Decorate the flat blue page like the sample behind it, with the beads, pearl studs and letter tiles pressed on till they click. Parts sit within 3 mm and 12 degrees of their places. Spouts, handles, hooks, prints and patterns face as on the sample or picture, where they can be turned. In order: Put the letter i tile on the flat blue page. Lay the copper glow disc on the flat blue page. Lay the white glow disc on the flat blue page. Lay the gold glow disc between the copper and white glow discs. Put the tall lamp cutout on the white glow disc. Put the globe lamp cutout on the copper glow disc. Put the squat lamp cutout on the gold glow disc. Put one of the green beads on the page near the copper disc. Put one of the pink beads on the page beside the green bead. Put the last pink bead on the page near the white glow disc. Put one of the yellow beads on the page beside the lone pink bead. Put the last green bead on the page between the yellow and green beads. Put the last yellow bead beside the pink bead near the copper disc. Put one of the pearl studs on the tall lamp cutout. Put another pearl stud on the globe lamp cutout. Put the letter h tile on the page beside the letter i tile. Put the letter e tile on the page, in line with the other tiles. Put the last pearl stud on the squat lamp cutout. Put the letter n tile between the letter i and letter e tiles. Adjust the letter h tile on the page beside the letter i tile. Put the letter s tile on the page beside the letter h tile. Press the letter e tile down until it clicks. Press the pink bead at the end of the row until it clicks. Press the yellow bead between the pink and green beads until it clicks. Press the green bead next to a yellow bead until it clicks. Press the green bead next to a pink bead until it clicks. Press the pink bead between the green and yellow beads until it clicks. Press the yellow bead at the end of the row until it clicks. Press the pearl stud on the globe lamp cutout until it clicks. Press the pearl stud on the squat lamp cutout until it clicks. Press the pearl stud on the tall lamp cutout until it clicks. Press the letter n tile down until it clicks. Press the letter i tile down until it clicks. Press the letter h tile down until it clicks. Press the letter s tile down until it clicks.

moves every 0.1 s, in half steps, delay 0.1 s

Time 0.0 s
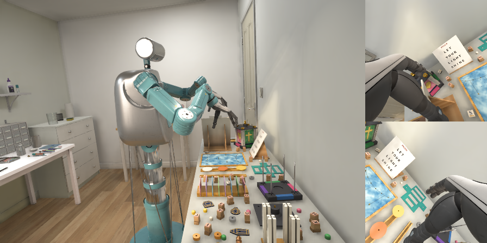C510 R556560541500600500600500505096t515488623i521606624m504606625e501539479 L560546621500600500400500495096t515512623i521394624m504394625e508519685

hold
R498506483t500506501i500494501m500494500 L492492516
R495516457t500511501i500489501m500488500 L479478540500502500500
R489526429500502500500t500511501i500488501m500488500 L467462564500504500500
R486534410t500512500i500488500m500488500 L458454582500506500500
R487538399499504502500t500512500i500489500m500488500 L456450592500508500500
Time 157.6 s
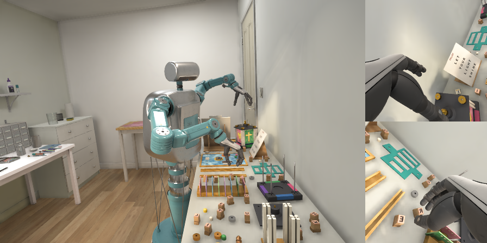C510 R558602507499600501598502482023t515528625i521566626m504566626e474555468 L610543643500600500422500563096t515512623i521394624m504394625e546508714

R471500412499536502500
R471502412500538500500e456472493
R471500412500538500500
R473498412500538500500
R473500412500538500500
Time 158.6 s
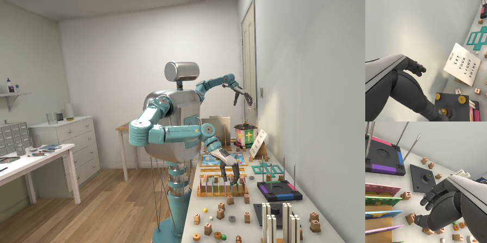C510 R542602460499600502564502423023t515528625i521566626m504566626e455544466 L610543643500600500422500563096t515512623i521394624m504394625e546507714

R471500412500538500500
R471500412499538502500
R471502414498538501500
R473502414498538499500e511496497
R473502412500538500500
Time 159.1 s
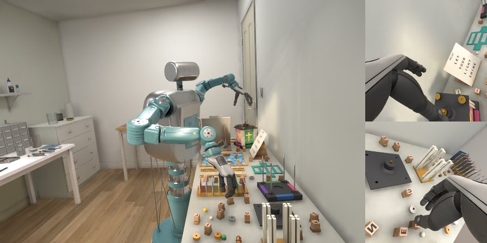C510 R534602437499600502533502406023t515528625i521566626m504566626e454543466 L610543643500600500422500563096t515512623i521394624m504394625e546507714

R473504412500538500500
R473512414498538499500
R475518419498536499500
R479526430500532500500
R485534455498522501500
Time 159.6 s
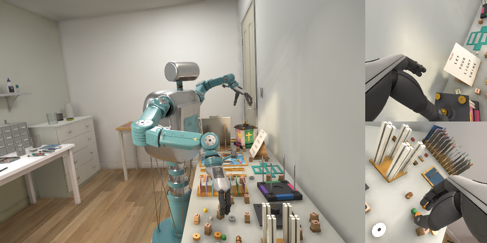C510 R527605414500600502499502400023t515528625i521566626m504566626e459545465 L610543643500600500422500563096t515512623i521394624m504394625e546508714

R493534478498512501500
R498522493498506499500
hold
hold
hold
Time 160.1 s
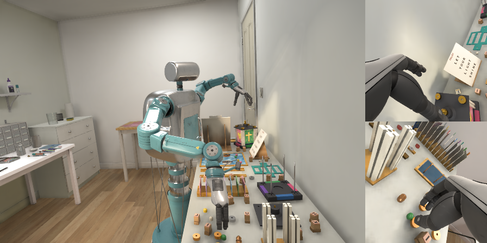C510 R525611408501600502487502401023t515528625i521566626m504566626e464548466 L610543643500600500422500563096t515512623i521394624m504394625e546508714

R500520500
R502538501
R504546501
R504542501499498502500
R501534502
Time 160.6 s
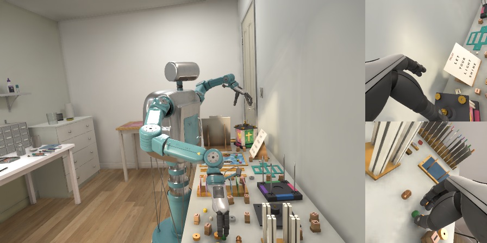C510 R525618408500600502488502401023t515528625i521566626m504566626e465551466 L610543643500600500422500563096t515512623i521394624m504394625e546508714

R501524502500500500500
R500516500
R500510500
R500506500
Rm500501500
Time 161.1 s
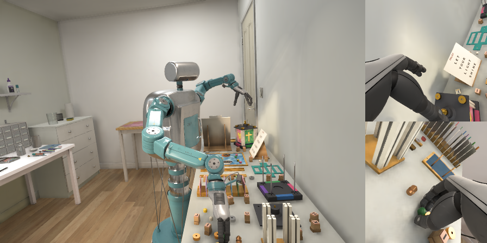C510 R526623408500600501488501401023t515528625i521566626m504565625e467554467 L610543643500600500422500563096t515512623i521394624m504394625e546508714

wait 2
R500502500t500506500i500494500m500495500
R500500500
Rt500506500i500494500
Rt500506500i500493500m500495500
Rt500506500i500494500m500495500
Rt500501499i500498499m500497500
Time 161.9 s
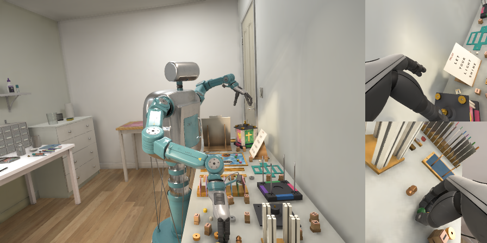C510 R525623408500600501488501401011t515534625i521560626m504559625e467554467 L610543643500600500422500563096t515512623i521394624m504394625e546508714

Rt501505498i500496498m500499499
hold
hold
Rt501504499
R500496500
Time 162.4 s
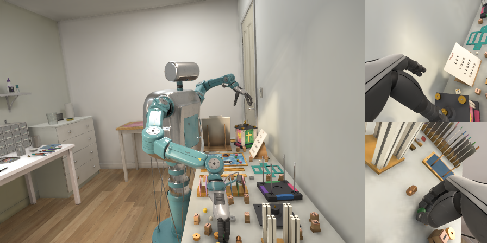C510 R526623408500600502488502401009t515535624i522559626m504559626e467554467 L610543643500600500422500563096t515512623i521394624m504394625e546508714

R500492500
R500484500
R500478500
R498470499
R498466499
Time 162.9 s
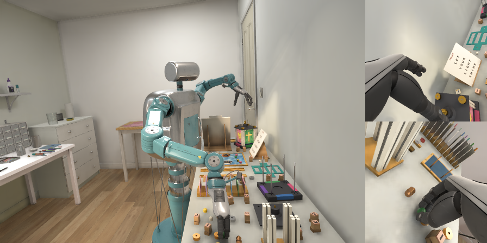C510 R526620408500600502488502401009t515534625i522559626m504559625e466552467 L610543643500600500422500563096t515512623i521394624m504394625e546508714

R500476500
hold
hold
hold
R504482517500496500500e491484496
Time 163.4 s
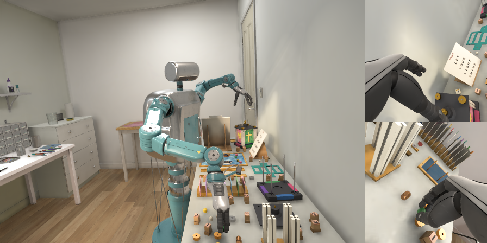C510 R526616408500600502488502401009t515534625i522559626m504559625e465551466 L610543643500600500422500563096t515512623i521394624m504394625e546508714

R510464540500492500500
R520460567500484500500
R528470590500476500500
R531480603502472501500
R532482607502474501500
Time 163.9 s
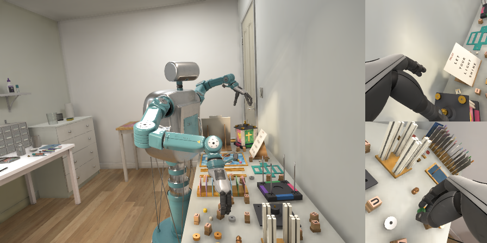C510 R530608424500600501502501400009t515534625i522559626m504559625e460547466 L610543643500600500422500563096t515512623i521394624m504394625e546507714

R532484607502474501500
R533486606500472500500
R533488606500472500500
R533488606502472501500e521506499
R533486606502472501500e529508499
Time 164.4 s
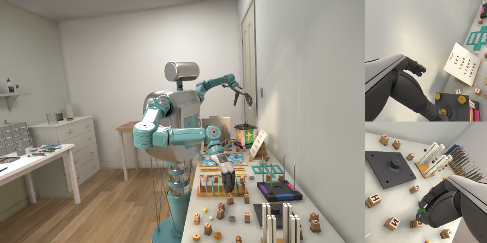C510 R539604452500600501526501403009t515534625i522559626m504559625e459547466 L610543643500600500422500563096t515512623i521394624m504394625e546507714

R533486606502474501500e535514501
R533486606502474501500
R533486606500472500500
R533486606500472500500
R533488606502472501500
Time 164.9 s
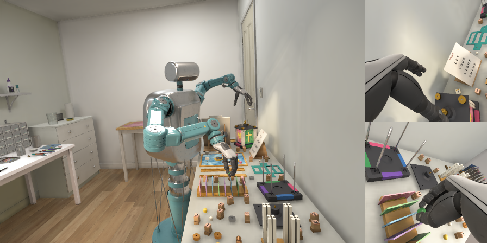C510 R548600480499600501550501413009t515534625i522559626m504559625e469552467 L610543643500600500422500563096t515512623i521394624m504394625e546508714

R533488606502474501500e568522518
R531490605500474500500e575520523
R533494606500472500500e577522528
R532500607502472501500e577526537
R533502606502474501500e576524542
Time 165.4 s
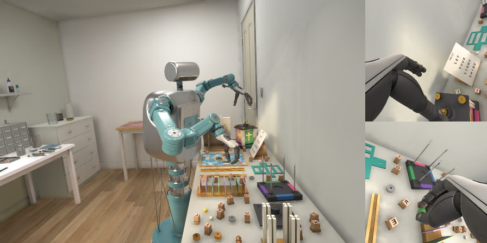C510 R557598508499600501570501428009t515534625i522559626m504559625e488558472 L610544643500600500422500563096t515512623i521394624m504394625e546508714

R531508605500474500500e574522548
R531514605500472500500
R533518606500472500500
R533524604500472500500
R531528603500472500500e555516560
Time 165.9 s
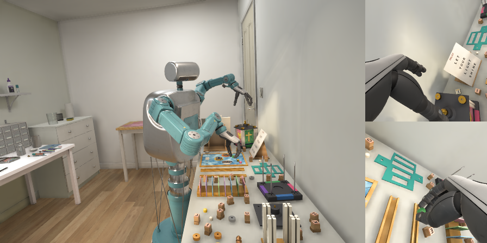C510 R566601536498600500585502447009t515534625i522559626m504559625e507565485 L610543643500600500422500563096t515512623i521394624m504394625e546508714

R529532603502474499500e548514560
R530532601502474499500e544514561
R530534601500472500500e541514564
R530536601500472500500e536512567
R527536594502474499500e531510564
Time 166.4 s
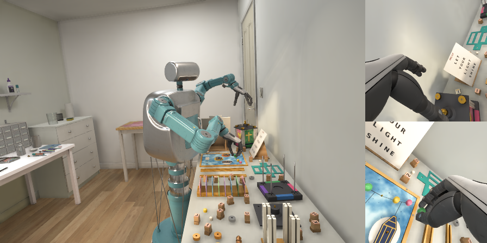C510 R574610563498600499595502470009t515534625i522559626m504559625e521569502 L610543643500600500422500563096t515512623i521394624m504394625e547508714

R525534585502478499500e524508558
R520530565500484500500
R513526545500490500500
R507520522
R502514507
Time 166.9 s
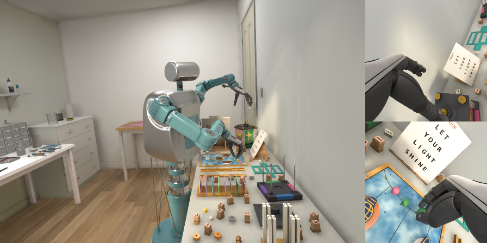C510 R579618581498600499599502485009t515534625i522559626m504559625e527571516 L610543643500600500422500563096t515512623i521394624m504394625e546508714

hold
hold
hold
R501504498
R501508498
R501510498
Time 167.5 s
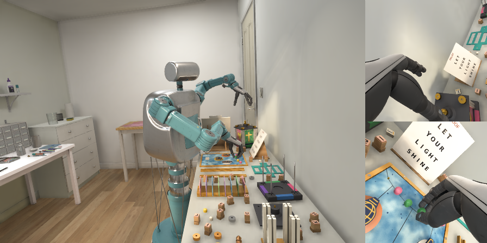C510 R580619581498600500599502485009t515534625i522559626m504559625e527572517 L610543643500600500422500563096t515512623i521394624m504394625e546508714

R500506500
R500504500
R500504500
R500504500
hold
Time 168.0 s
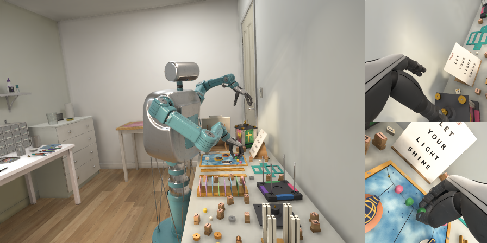C510 R580621581498600500599502485009t515534625i522559626m504559625e526572517 L610543643500600500422500563096t515512623i521394624m504394625e546508714

hold
hold
Rt500502500i500498500
R500502500t500499500i500499500m500499500
R500500500i500501500m500501500
R500498500t500498500i500502500m500502500
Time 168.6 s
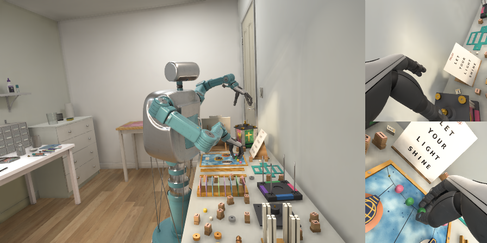C510 R580621581498600500599502485010t515534625i522559626m504558625e526573517 L610543643500600500422500563096t515512623i521394624m504394625e546508714

R500492500t500498500i500503500m500503500
R499482498t500497500i500503500m500504500
R492468483t500495500i500505500m500506500
R482456464500498500500
R470456434500496500500i499503499e481478429
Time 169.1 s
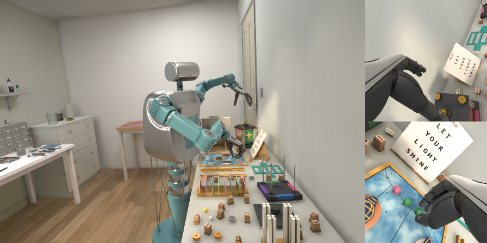C510 R579617580498600500599502485018t515530625i522563626m504563625e526571515 L610543643500600500422500563096t515512623i521394624m504394625e546508714

R459462413500496500500e466476409
R453468401500496500500e449478400
R452474399499496502500e439478401
R452476399499496502500e428472405
R452478399499496502500e418466409
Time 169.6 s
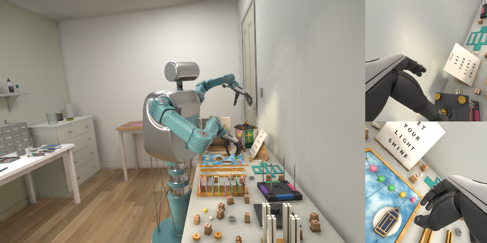C510 R568608558499600500599501489024t515528625i521566625m504566625e516566493 L610543643500600500422500563096t515512623i521394624m504394625e546508714

R452478399500496500500i500499500e409462414
R452478399500496500500e400458422
R452476399499496502500e392450431
R452478399499496502500e383446441
R452478397500496500500e377442456
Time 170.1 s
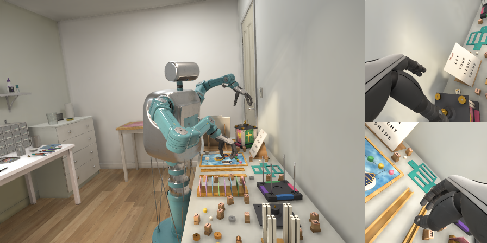C510 R555602531499600500600501493023t515527625i521565625m504566625e490555471 L610543643500600500422500563096t515512623i521394624m504394625e546508714

R452480397500496500500e374440469
R450484396500496500500e374440484
R450490396499496502500e381442496
R450496396499496502500
R451502394500496500500
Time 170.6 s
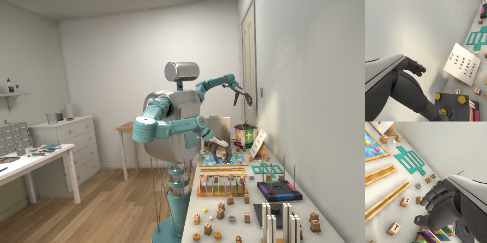C510 R542597504499600500600501497023t515527625i521565625m504566625e457540465 L610544643500600500422500563096t515512623i521394624m504394625e546508714

R450508396500496500500
R450512396500496500500
R452520397500496500500
R452526399499496502500
R451530401499494502500
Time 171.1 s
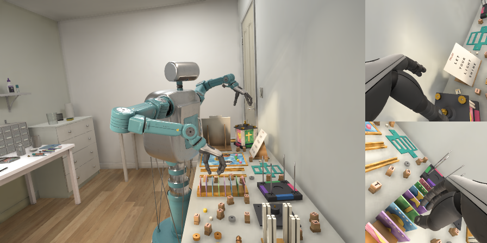C510 R529599477499600501600501501023t515527625i521565625m504566625e436530470 L610543643500600500422500563096t515512623i521394624m504394625e546508714

R453534403
R457534410498496499500
R462532422498496499500
R473530443
R482528464
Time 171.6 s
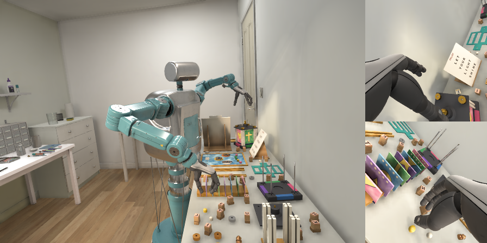C510 R517608452499600500600501504023t515527625i521565625m504566625e433528472 L610543643500600500422500563096t515512623i521394624m504394625e546508714

R492516483500498500500
R497506495
hold
hold
R502518501
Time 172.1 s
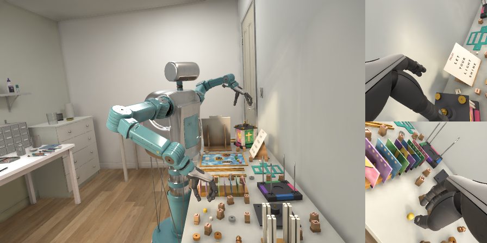C510 R514611448499600500600501505023t515527625i521565625m504566625e434529471 L610543643500600500422500563096t515512623i521394624m504394625e546508714

R499536502499500502500
R499544502
R499542502
R500532500
R500524500
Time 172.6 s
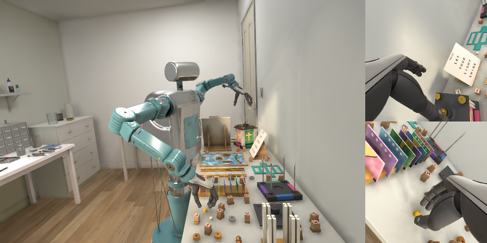C510 R514619448498600500600502505023t515527625i521565625m504566625e437532470 L610543643500600500422500563096t515512623i521394624m504394625e546508714

R500516500
R500510500
R500504500
hold
Ri500501500m501500500
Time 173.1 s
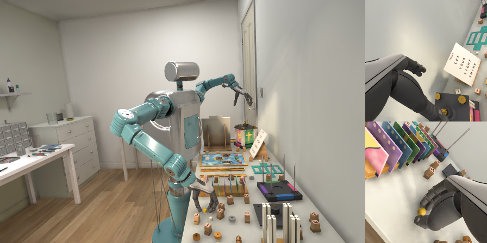C510 R514623448498600500600502505023t515527625i521565625m504566625e439534469 L610543643500600500422500563096t515512623i521394624m504394625e546508714

Rt501501499
Rt501504499i500499500m500497500
Rt500506499i500497500m500495500
R500500500t500504500
Ri500496500m500495500
Rt500502500i500496500m500495500
Rt500503500i500496500m500495500
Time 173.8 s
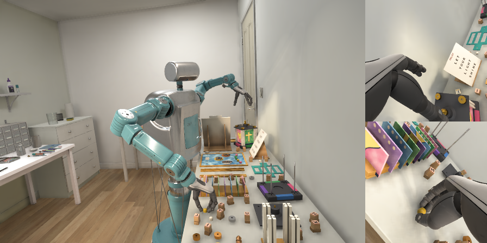C510 R514623448498600500600502505014t515532624i521562625m504560625e439534469 L610543643500600500422500563096t515512623i521394624m504394625e546508714

Ri500496500m500495500
Rt500499500i500496500m500500499
Rt500501500i500499500m500499500
Rt500504499m500499499
R500500500
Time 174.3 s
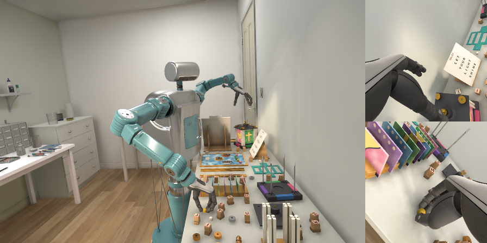C510 R514623448498600500600502505011t515532624i521559625m504557625e439534469 L610543643500600500422500563096t515512623i521394624m504394625e546508714

R500496500m500498499
R500492500i500499499
R500484500i500498499
R500478500
R500470500
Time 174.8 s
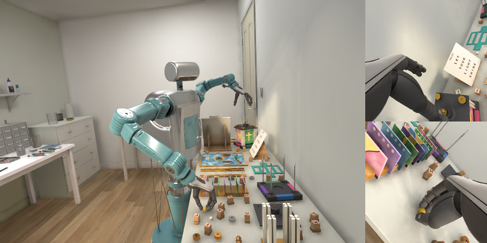C510 R514621448498600500600502505010t515533624i521559625m504557625e438533470 L610543643500600500422500563096t515512623i521394624m504394625e546508714

R500468500
R500478500
hold
hold
hold
R502472507
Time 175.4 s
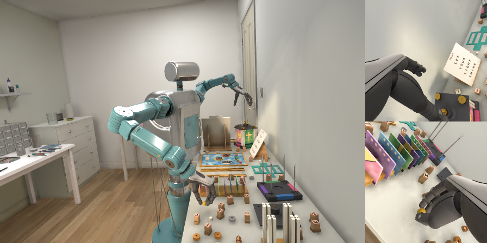C510 R514616448498600500600502505010t515533624i521559625m504557625e436531470 L610543643500600500422500563096t515512623i521394624m504394625e546508714

R508444518500498500500
R522438549500496500500
R537454580500494500500
R545470596500494500500
R548484603500494500500
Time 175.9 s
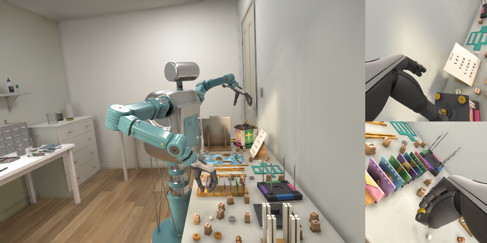C510 R519605457498600500600502508010t515533624i521559625m504557625e433528472 L610543643500600500422500563096t515512623i521394624m504394625e546508714

R547494605500494500500
R547498605502494501500
R550500604502494499500
R549500606501494498500e561532481
R547500605500494500500
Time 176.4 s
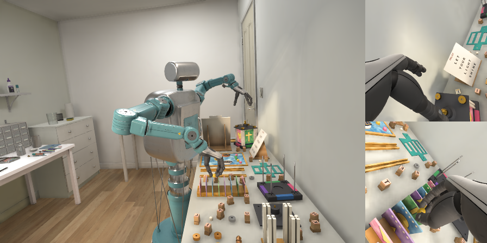C510 R531602485498600499599502514010t515533624i521559625m504557625e441533468 L610543643500600500422500563096t515512623i521394624m504394625e546508714

R550498604500494500500
R547502605
R547500605500496500500
R547500605500494500500
R549500606500492500500e615546517
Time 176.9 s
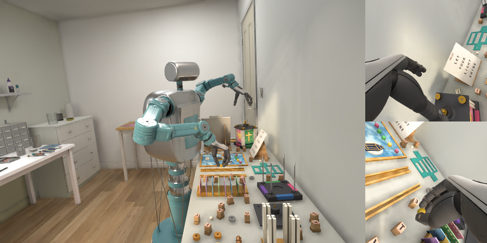C510 R544602513498600499598502518010t515533624i521559625m504557625e464545465 L610543643500600500422500563096t515512623i521394624m504394625e546508714

R549502606501494498500e617542528
R548504603501494498500
R548506603502494501500
R547508605502494501500
R547510605500494500500
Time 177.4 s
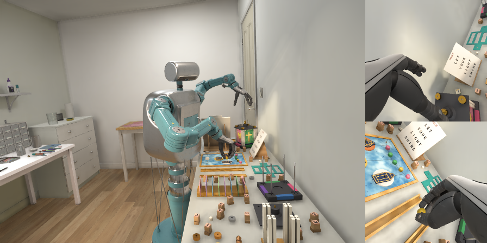C510 R558603540498600499597502524010t515533624i521559625m504557625e494557473 L610543643500600500422500563096t515512623i521394624m504394625e546507714

R547512605500492500500e594526576
R547516605501492498500e585520580
R548518603501494498500e573520585
R546520603501494498500e564518589
R546524603500494500500e556516593
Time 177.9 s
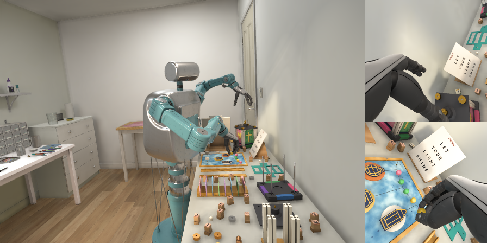C510 R571607568498600499596502530010t515533624i521559625m504557625e518564494 L610543643500600500422500563096t515512623i521394624m504394625e547508714

R546526603500494500500e548512595
R546526601501494498500e539508597
R545524596501494498500e532506593
R541526589502494499500e524504589
R531526570
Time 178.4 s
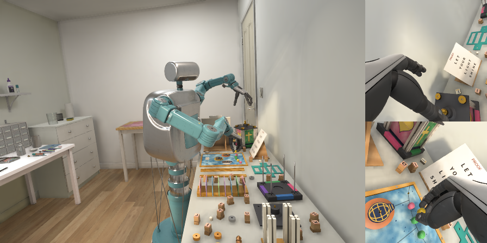C510 R583613594498600498594503535010t515533624i521559625m504557625e531566519 L610543643500600500422500563096t515512623i521394624m504394625e546507714

R521522547501498498500
R511518521501498498500
R505514505
hold
hold
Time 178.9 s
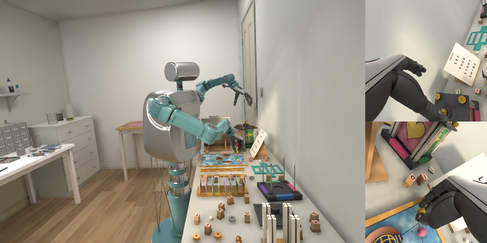C510 R588619605498600499593502537010t515533624i521559625m504557625e533567531 L610543643500600500422500563096t515512623i521394624m504394625e546508714

hold
R500504500
R500508500
R500508500
R500506500
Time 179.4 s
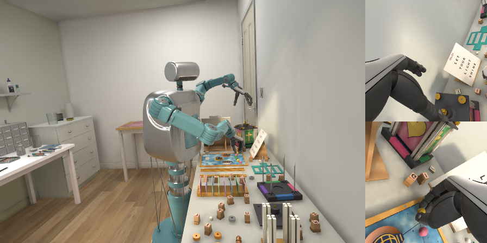C510 R588620605498600499593502537010t515533624i521559625m504557625e533568531 L610543643500600500422500563096t515512623i521394624m504394625e546508714

R500506500
R500506500
hold
hold
hold
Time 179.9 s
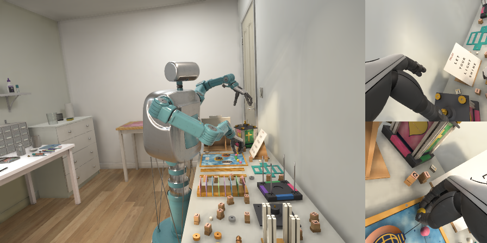C510 R588621605498600499593502537010t515533624i521559625m504557625e532568532 L610543643500600500422500563096t515512623i521394624m504394625e546508714

R500502500t500502500i500499500m500499500
Rt500501500i500501500m500499500
R500500500t500499500m500501500
R500498500t500498500i500502500m500502500
R500492500t500497500i500503500m500503500
R499482498t500497500i500503500m500503500
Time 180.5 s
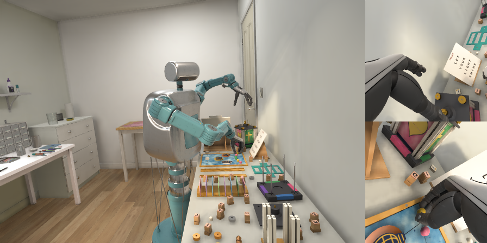C510 R588621605498600499593502537012t515532625i521560625m504558625e532568532 L610543643500600500422500563096t515512623i521394624m504394625e546508714

R492468482500504500500t500497500i500503500m500506500
R485458461500508500500
R474458433500514500500i500502500m500504500e492490434
R465466410499522502500e482494417
R461472397499524502500e471500412
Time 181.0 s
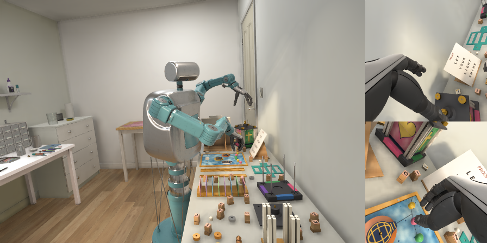C510 R585613597499600499595502531021t515529625i521564625m504565625e532567523 L610543643500600500422500563096t515512623i521394624m504394625e546508714

R459478394500524500500e462502414
R457480394500524500500e458500417
R457482394499526502500e453498420
R457484394499526502500e448494422
R457484394499524502500
